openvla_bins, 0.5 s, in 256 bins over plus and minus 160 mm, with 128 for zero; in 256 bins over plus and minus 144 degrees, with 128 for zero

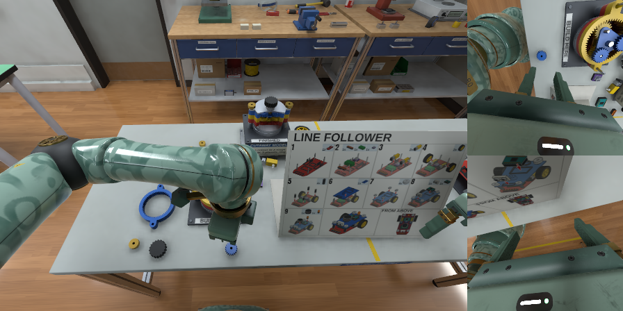R 496 173 446, 0 72 69, 100 -1 0, 110. L -6 156 432, 0 64 77, 25 -75 62, 37. Base. Head 0 50. Camera 568, 0 -64 -77

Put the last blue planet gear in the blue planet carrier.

128 128 128 128 128 128 255 128 128 128 128 128 128 85 121 123 129 128 128
